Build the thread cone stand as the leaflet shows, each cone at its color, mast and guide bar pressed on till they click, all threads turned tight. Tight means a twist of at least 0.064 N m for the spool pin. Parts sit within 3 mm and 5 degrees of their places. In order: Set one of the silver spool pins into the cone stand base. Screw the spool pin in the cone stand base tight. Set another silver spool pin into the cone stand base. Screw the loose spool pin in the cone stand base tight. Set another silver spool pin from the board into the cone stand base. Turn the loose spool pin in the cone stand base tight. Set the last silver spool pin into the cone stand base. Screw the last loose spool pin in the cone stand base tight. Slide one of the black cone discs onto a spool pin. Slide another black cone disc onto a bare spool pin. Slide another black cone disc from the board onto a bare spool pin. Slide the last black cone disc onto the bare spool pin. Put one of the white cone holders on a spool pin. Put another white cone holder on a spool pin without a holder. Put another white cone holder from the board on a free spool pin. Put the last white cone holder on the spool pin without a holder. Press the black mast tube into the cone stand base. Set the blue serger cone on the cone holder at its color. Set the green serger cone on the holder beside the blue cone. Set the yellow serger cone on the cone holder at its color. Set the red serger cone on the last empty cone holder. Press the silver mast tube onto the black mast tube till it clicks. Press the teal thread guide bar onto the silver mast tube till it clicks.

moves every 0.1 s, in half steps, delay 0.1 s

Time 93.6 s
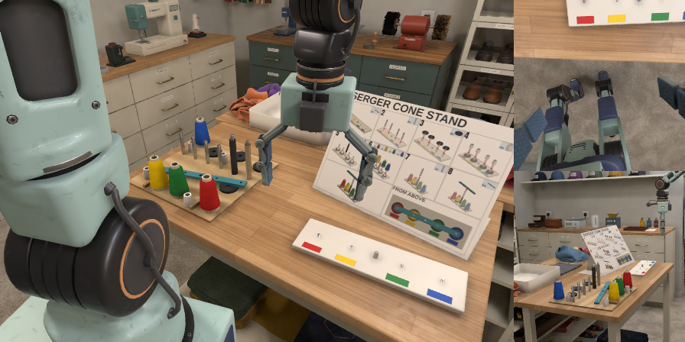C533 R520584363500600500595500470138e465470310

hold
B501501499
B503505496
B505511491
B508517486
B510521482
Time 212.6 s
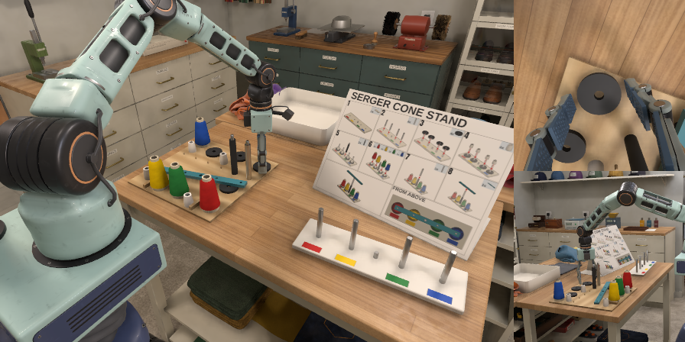C533 R499642481500600500503500400070e444523433

hold
R502502499
hold
hold
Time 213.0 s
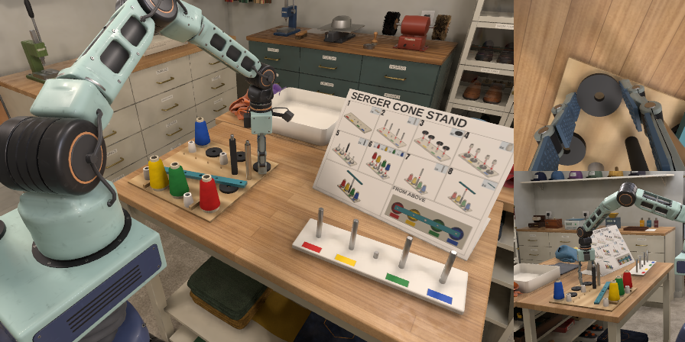C533 R499643481500600500503500400056e444524433

hold
hold
R502478499
R507452492
R522428473
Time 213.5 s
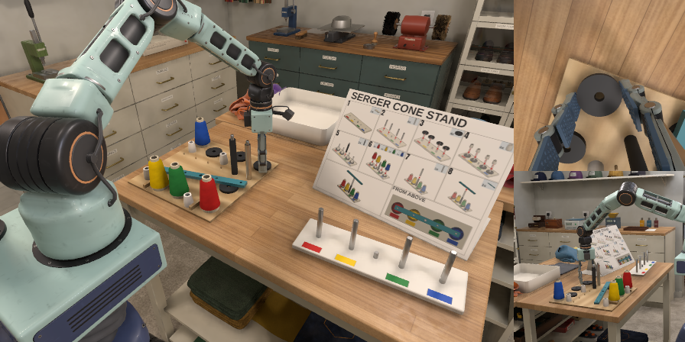C533 R499641481500600500503500400056e444523432

R542424447
R563436425
R571454413e530460466
R577470404
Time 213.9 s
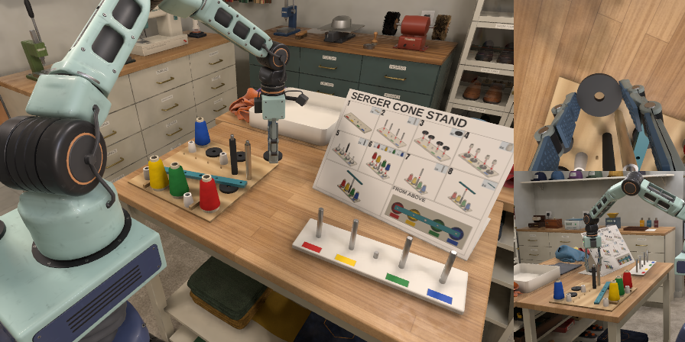C533 R509626468500600501503501400056e446512425

R578478402
R580484401
R580488401
R580488401499500498500
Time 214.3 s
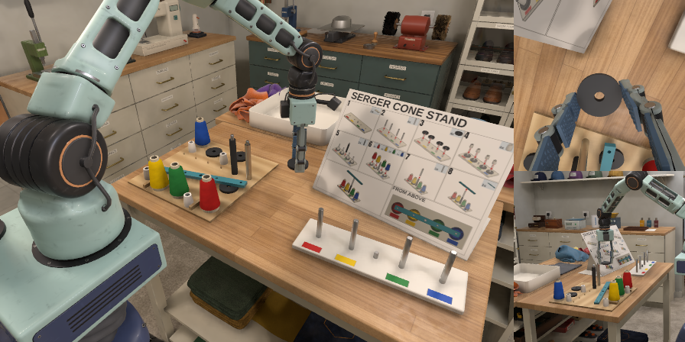C533 R526622447500600500503500400056e456506418

R580488401
R578488402e550502470
R581488403
R580488404
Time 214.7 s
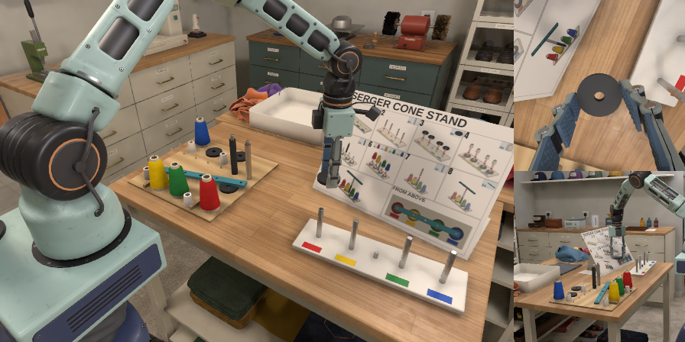C533 R541619427500600500504500400056e467504410

R578488402
R580488401
R581488403
R581488403
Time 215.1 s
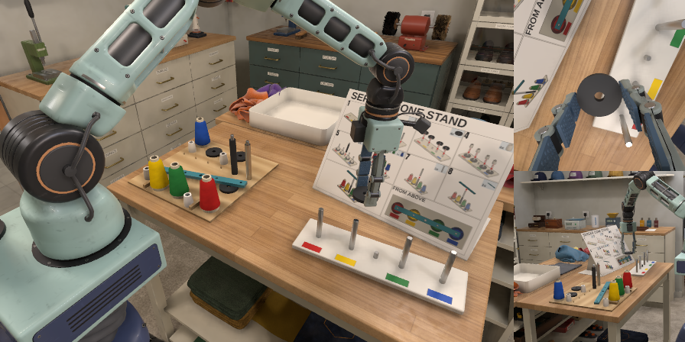C533 R558616406500600500503500400056e480506401

R580488401e558532457
R578488402
R578490402499502498500
R576496406
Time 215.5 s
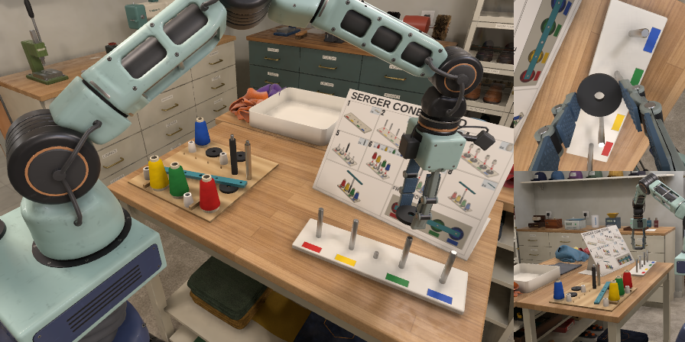C533 R577613382500600500503500400056e493513390

R568506415
R548520442
R526530469
R511520491
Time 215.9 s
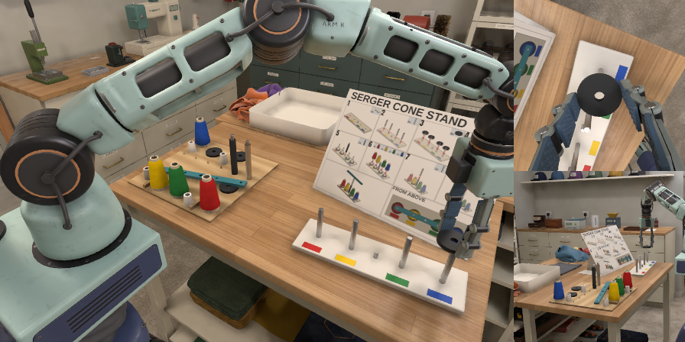C533 R590616366500600500503500400056e505523377

hold
hold
hold
R500502500
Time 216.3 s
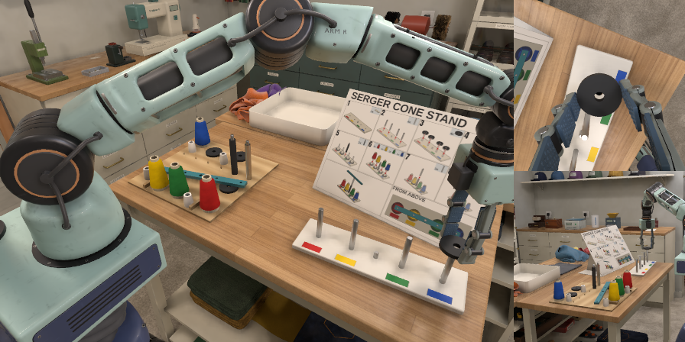C533 R590618365500600499503499400056e506525377

R500506500
R500508500
R500510500
R499512498
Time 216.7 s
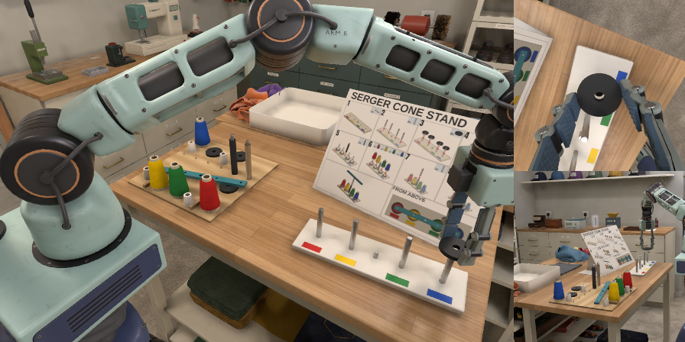C533 R590619365500600499503499400056e506526377

R497512500
R498510501
R500506500
hold
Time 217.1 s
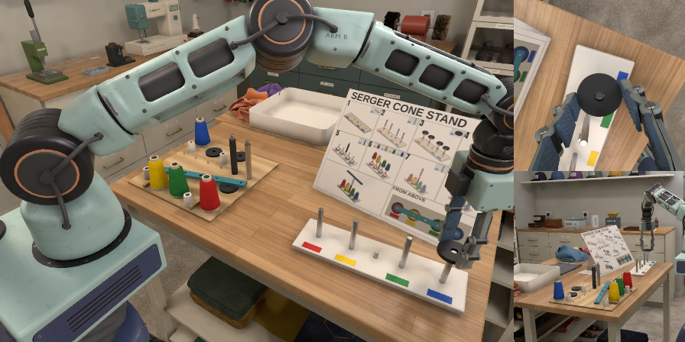C533 R590621365500600499503499400056e506526377

hold
hold
R500522500
R500546500
R500566500
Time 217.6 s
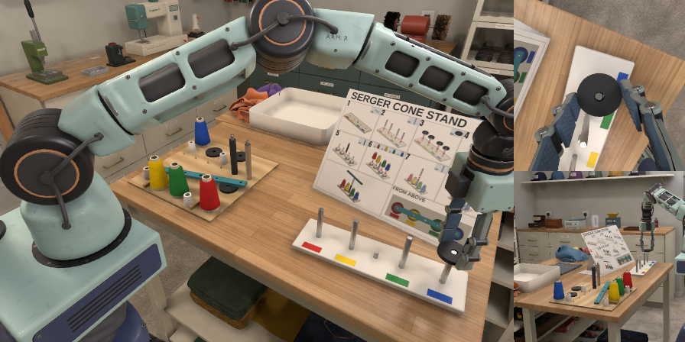C533 R590623365500600499503499400056e506527377

R500568500
R500564500
R501552502500500500512
R501532502
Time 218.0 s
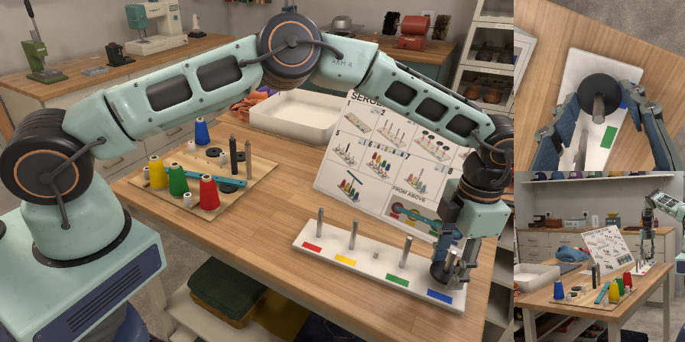C533 R590637365500600499503499400056e509535377

R500514500
hold
hold
hold
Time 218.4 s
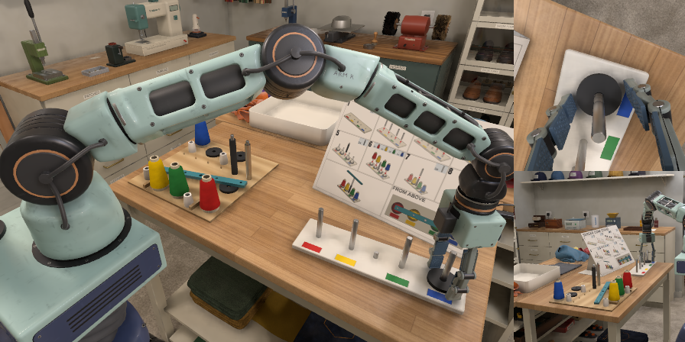C533 R590641365500600499503499400068e510537376

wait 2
R500478500
R500452500500500500503e489474506
R498420501500500500503e485460507
R495404507e481450505
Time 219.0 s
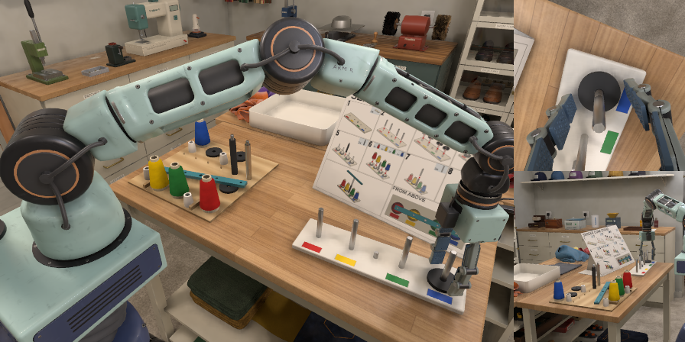C533 R590637365500600500503500400070e509534377

R480404523500498500500e468438518
R460418547500496500500
R439444571
R427466585498496501500
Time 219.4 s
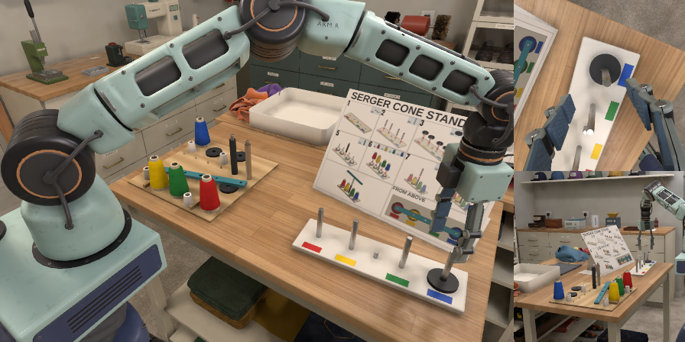C533 R586617370501600500504500400071e502521381

R424484591498494501500
R424494591
R422500592501496502500
R421502593501494502500e440472547
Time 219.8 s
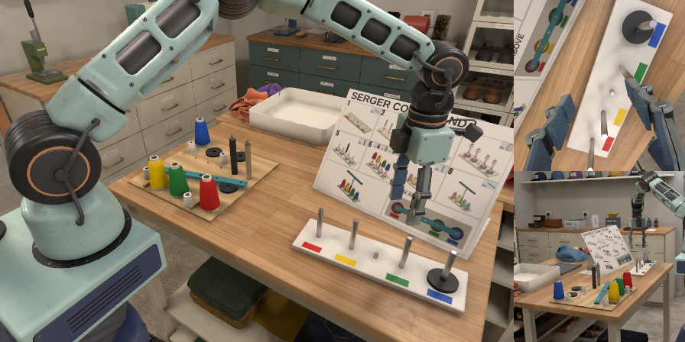C533 R572612387501600499507499400071e488509393

R419504594500494503500
R422504595498496501500
R421504593501496502500
R422504592501494502500
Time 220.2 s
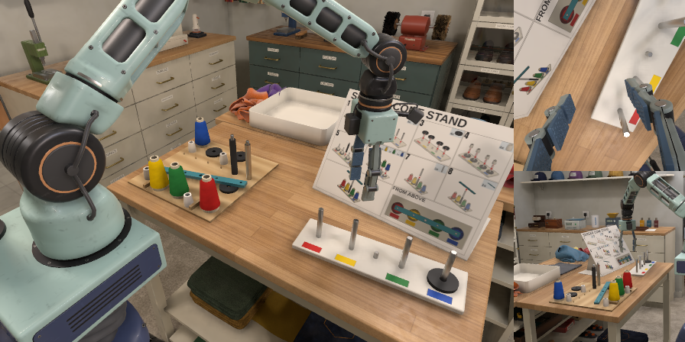C533 R553613410501600499511499401071e475503402

R421504593
R422504595500494500500
R422504592500494500500e445498533
R423504589500496500500e446504532
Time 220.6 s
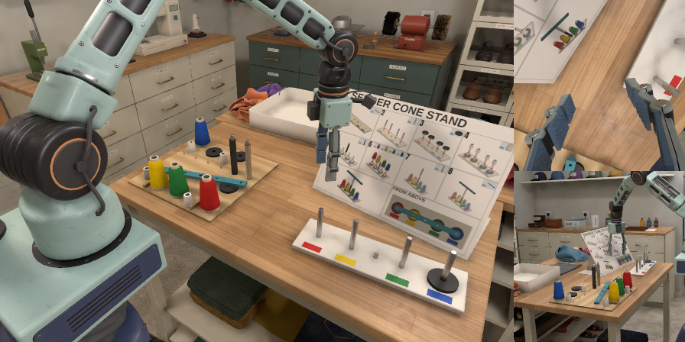C533 R539614428501600500514500401071e463500409

R422504592501496502500e450506530
R421504593501494502500e453508527
R422504592500494500500
R421504593500496500500
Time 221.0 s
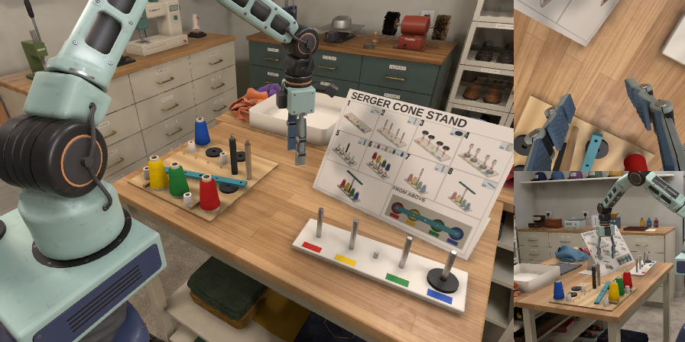C533 R520615451501600500518500402071e451501416

R422504592501496502500
R421506593501494502500
R422508592500494500500
R422512592500496500500
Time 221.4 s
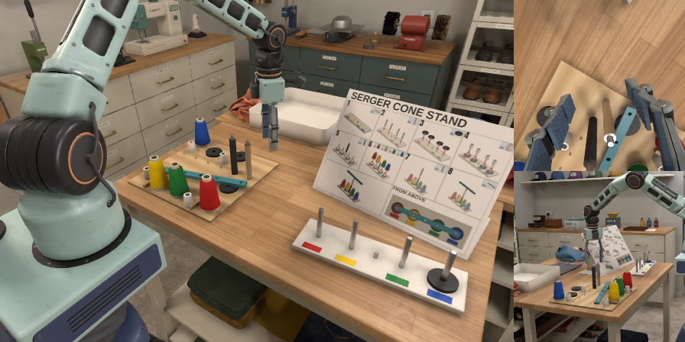C533 R505615469501600500521500402071e443505422

R424524594501496502500
R429538587501494502500e471554538
R441558570
R456570550
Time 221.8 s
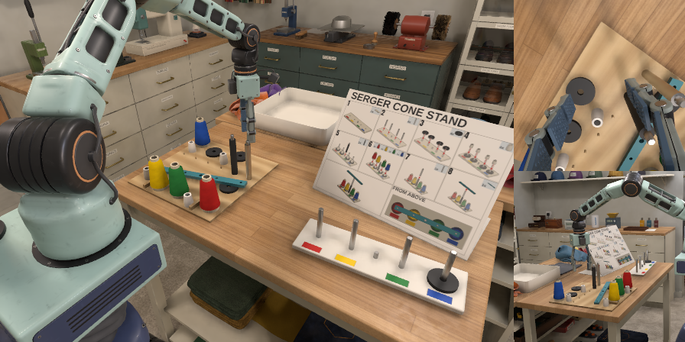C533 R487621491500600499525499403071e436514429

R480564526503498500500
R495548509
R501526502
R502508499
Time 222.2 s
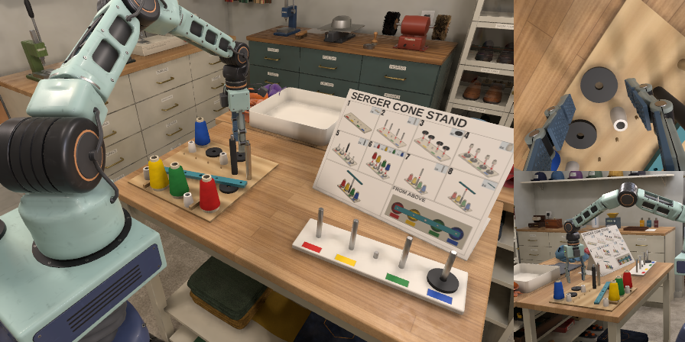C533 R481634498500600499527499404071e435524434

hold
hold
R500516500
R498532501
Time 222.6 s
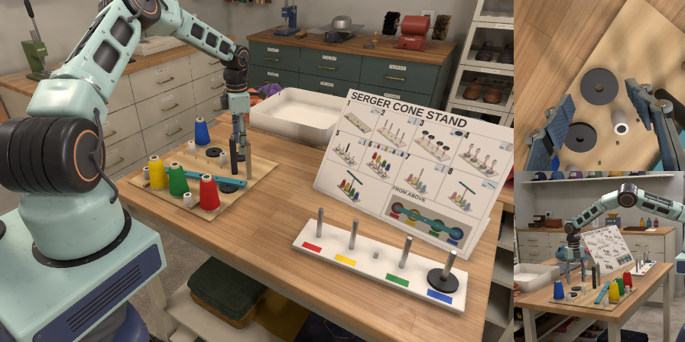C533 R481635498500600500527500404071e435525435

R498540501
R500534500500500500472
R502524499
R500510500
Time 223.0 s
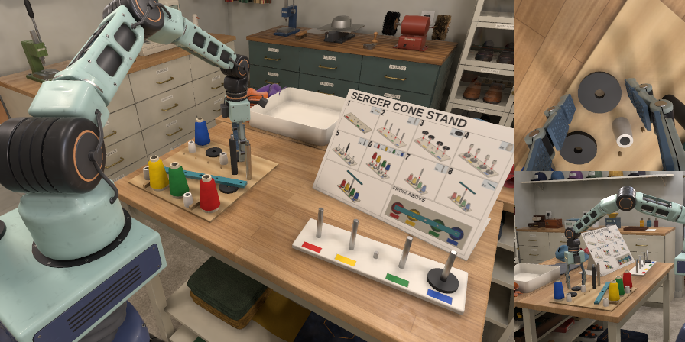C533 R481642498500600500527500404071e436529436

hold
hold
hold
hold
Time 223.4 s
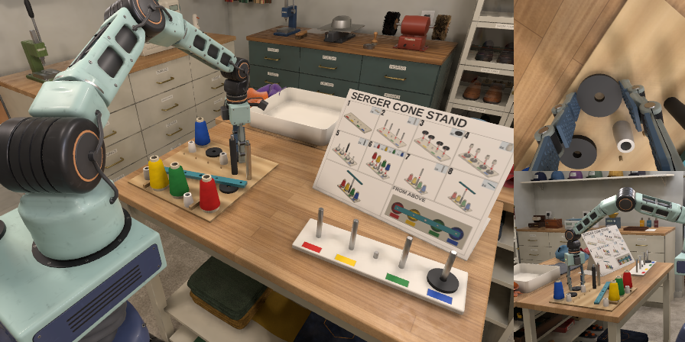C533 R481643498500600500527500404056e436529436

hold
R500480500
R502454499
R505424493
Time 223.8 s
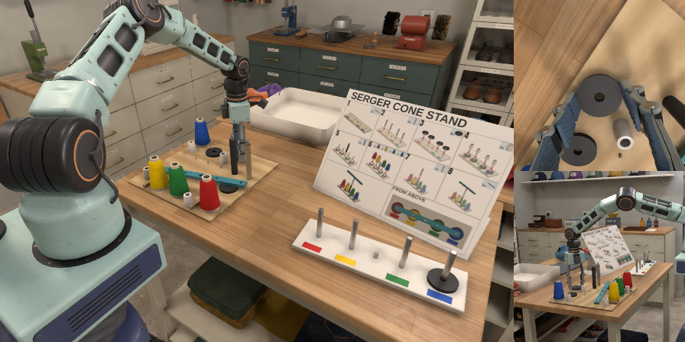C533 R481641498500600500527500404055e436528436

R512408486
R529410462
R549426436e507436464
R564446416e516442462
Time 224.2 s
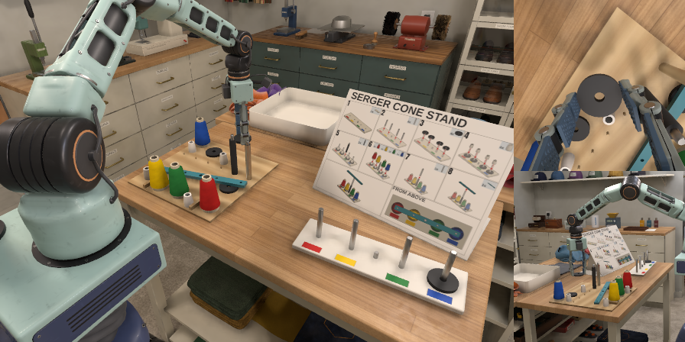C533 R484624494501600500527500404055e435516431

R571462409
R574476406
R574484406
R574488403
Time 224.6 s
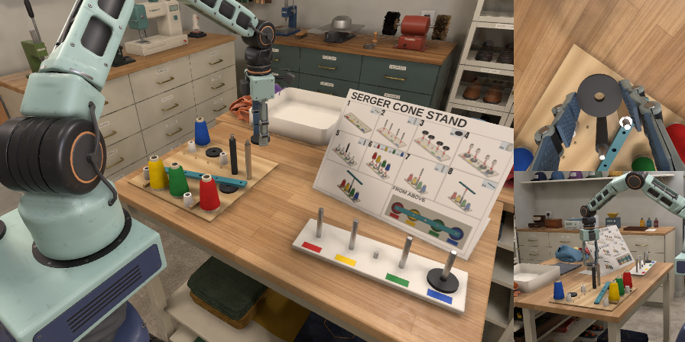C533 R498615475500600500527500404055e440505422

R574488403
R574488406e533480471
R574490406499502498500
R575488405
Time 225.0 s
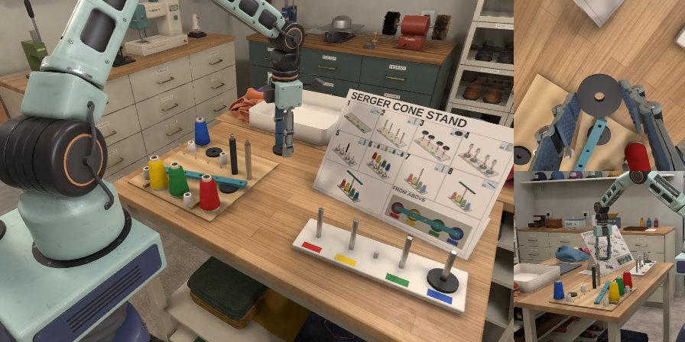C533 R516612451500600500527500404055e448499414

R574488403
R574488403
R575490405
R575490405
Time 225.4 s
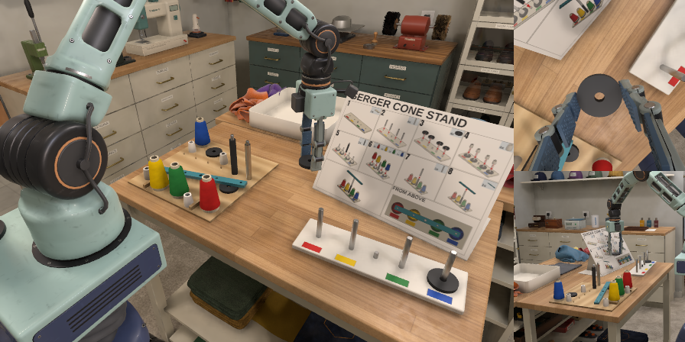C533 R530610433501600500526500403055e458496407

R574488406e547506473
R572488405e549510474
R574490403
R574490406
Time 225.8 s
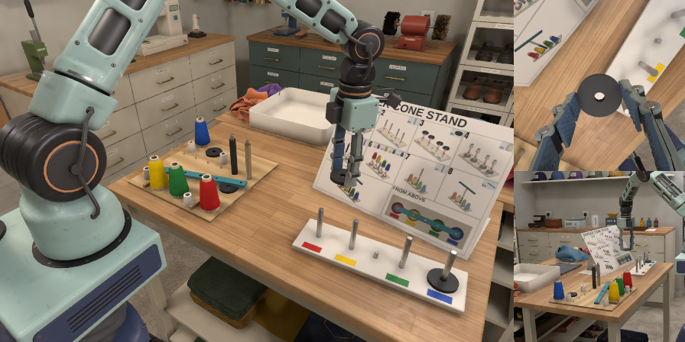C533 R548607409500600500526500403055e468497400

R575492405
R574500403
R574510406
R564530416
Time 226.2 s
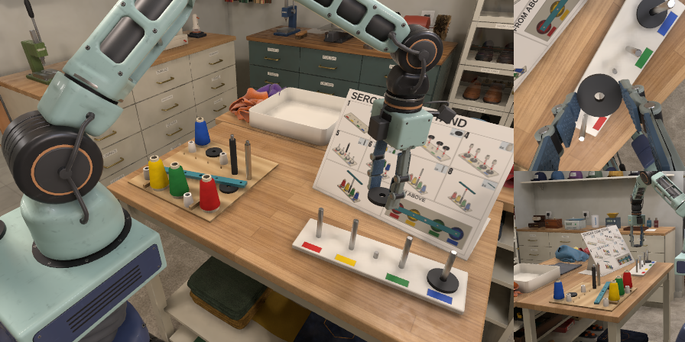C533 R563607388500600500526500403055e481500392

R554546432
R533550458
R516542482e521528501
R503524498
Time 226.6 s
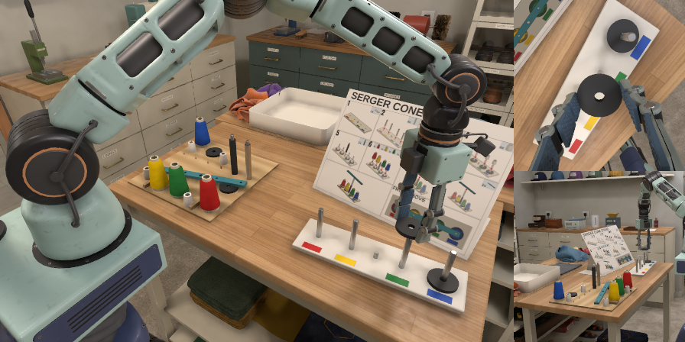C533 R573616376500600500526500403055e493509385

R500508500
hold
hold
hold
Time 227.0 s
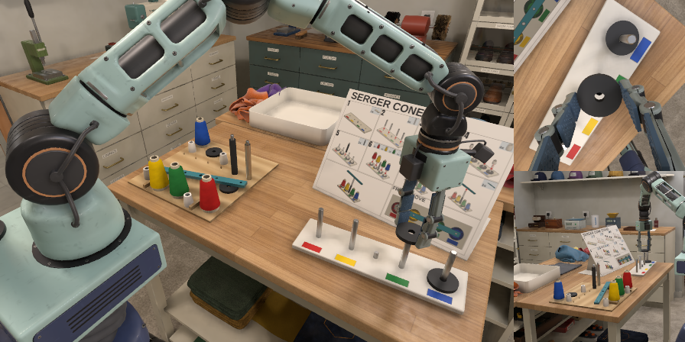C533 R573618375501600500526499403055e493511386

R498504501
R501508502
R501512502
R500512500
R499512498
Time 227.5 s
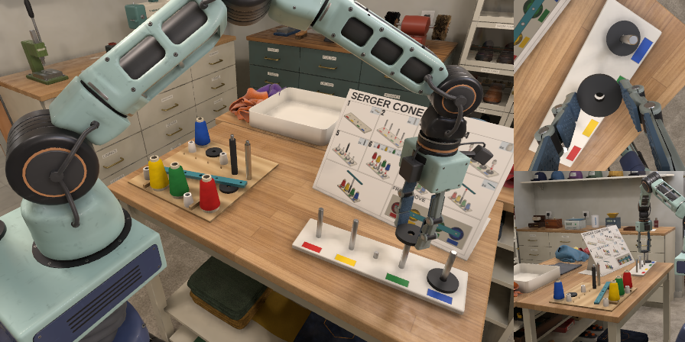C533 R573619376501600500526499403055e494511386

R500510500
hold
hold
hold
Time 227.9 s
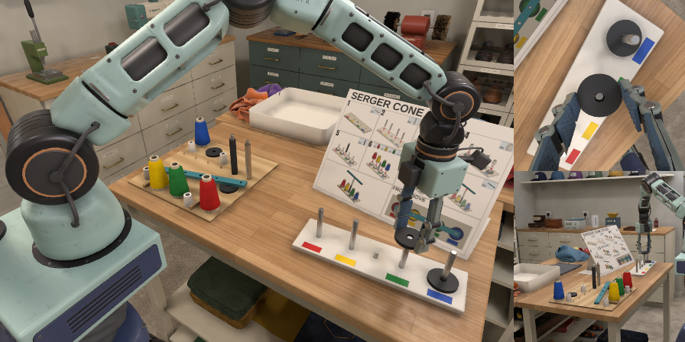C533 R573621376501600500526499403055e495512386

R500522500
R500546500
R500566500
R500570500
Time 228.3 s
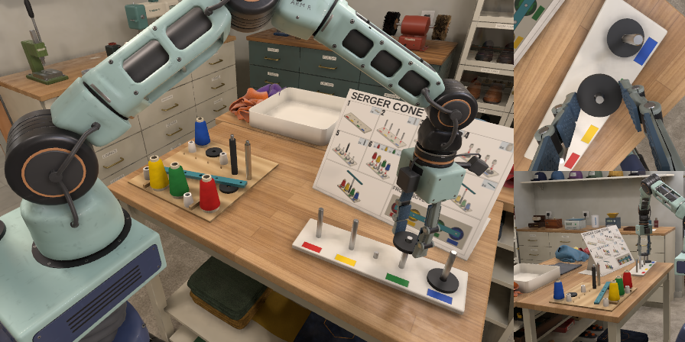C533 R573626376501600500526499403055e496515387

R500564500
R500552500500500500512
R500532500
R500514500
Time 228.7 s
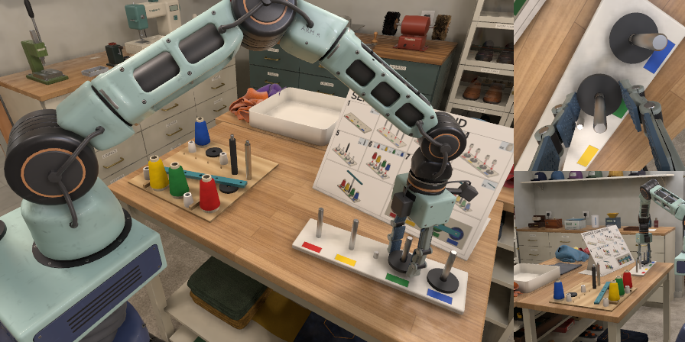C533 R573640376500600499526500403056e500522387

hold
hold
hold
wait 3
R500478500
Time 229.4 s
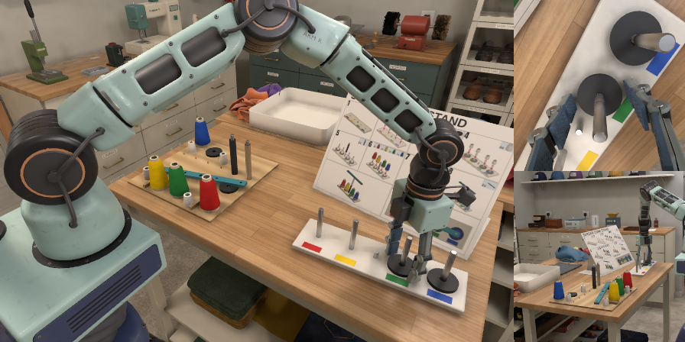C533 R573641376500600500526499403068e500523387

R500450500500500500503
R498420501
R495402504e468450505
R479402525500502500500
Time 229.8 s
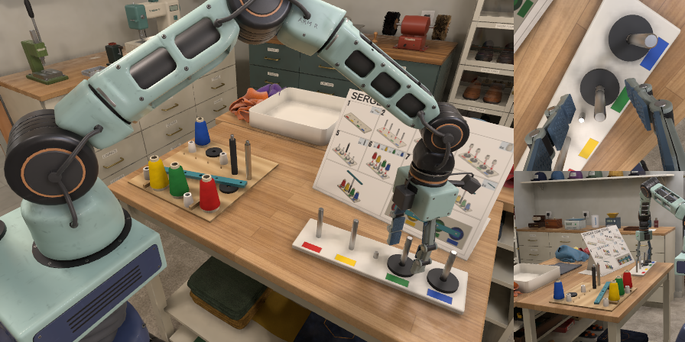C533 R573634376500600500526500403071e497517386

R457414549500504500500
R438440570498506501500
R426460581498506501500
R420476589500506503500
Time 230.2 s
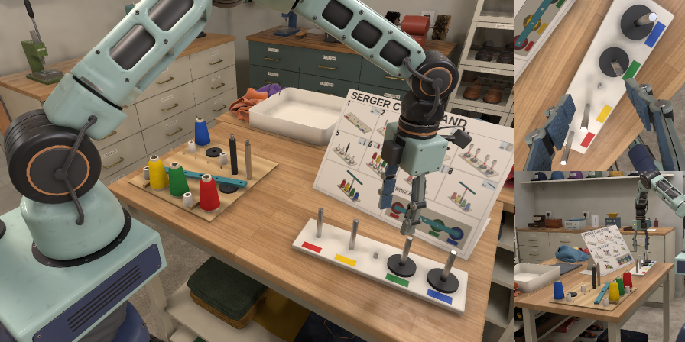C533 R565613385501600500523499403071e486504391

R418486590501508502500
R417492591501508502500e432476536
R417494591498506501500
R415496593498506501500
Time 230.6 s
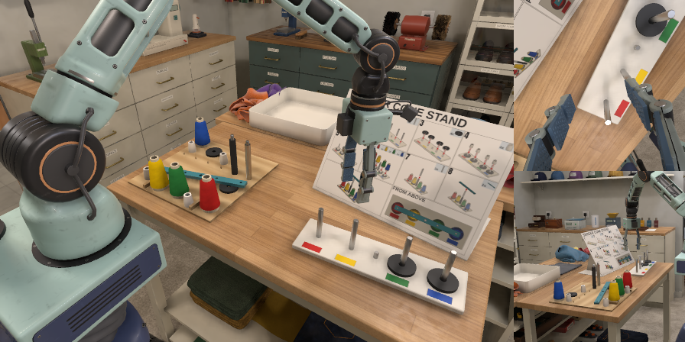C533 R548610404501600500518500402071e470497399

R418496590501506502500
R420496589501506502500
R418496590501508502500
R417496591501508502500
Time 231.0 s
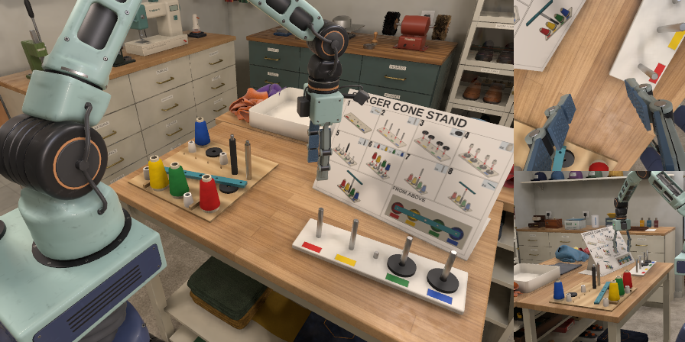C533 R530609424501600500513499401071e457493404

R417494591500506500500e443502527
R418494593500506500500e443506527
R417496591501506502500e449508525
R420496589501506502500
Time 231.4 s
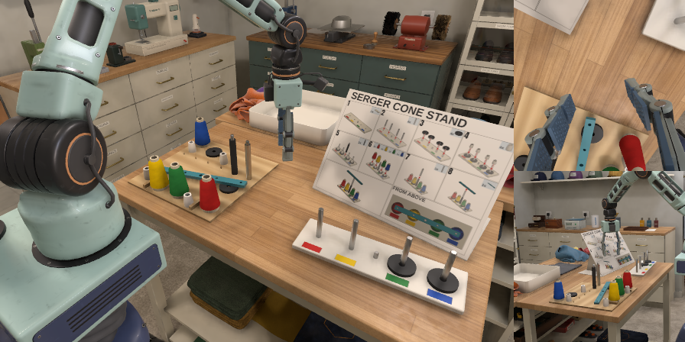C533 R512607445501600499508499400071e444493410

R418496590501508502500
R418498590500508500500
R418496593500506500500
R417496591501506502500
